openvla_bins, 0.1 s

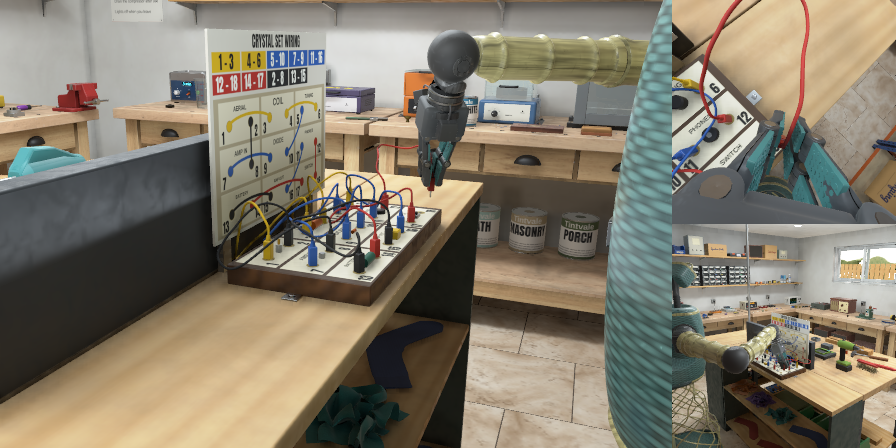R 180 -99 1229, -7 79 61, 99 -3 15, 11. Base. Camera 1219, 2 -96 -27

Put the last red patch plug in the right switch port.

123 129 121 127 108 122 5 128 128 128
